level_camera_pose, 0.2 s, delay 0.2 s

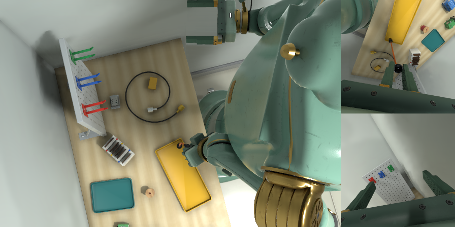R 60 1112 413, -100 7 2, 4 29 95, 110. L 65 1283 73, -35 93 8, -80 -25 -55, 18. Camera 2311, 0 99 14, 100 0 0
R515778353400507502504529595110 L516821268465593508420475445018

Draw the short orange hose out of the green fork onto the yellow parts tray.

L517822268465593508424477439000
